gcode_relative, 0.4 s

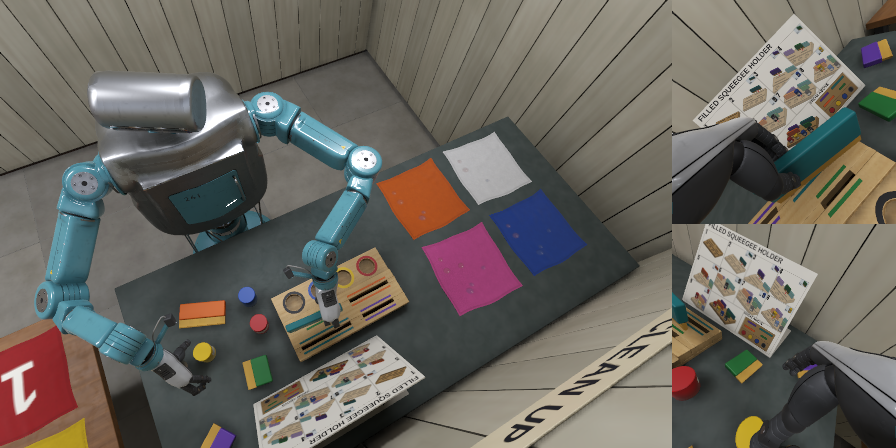R 548 -208 973, -18 29 -94, 98 5 -17, 95, tips 15 -8 124, 21 101 126, 4 103 126. L 594 150 962, -1 -1 -100, -99 14 1, 14, tips 15 -32 124, 20 -60 126, 3 -60 125. Base. Camera 761 25 2016, -34 24 -91, 48 88 6

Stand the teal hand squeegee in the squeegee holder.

T1 G91 G1 X14.7 Y-13.6 Z0.1 A-6.6 B-10.1 C8.0 S95.0
T2 G91 G1 X18.8 Y14.2 Z-19.5 A-0.1 B0.2 C5.5 S0.0
T2 M100 (index) -0.3 -2.5 1.2
T2 M100 (middle) -0.3 -0.6 1.3
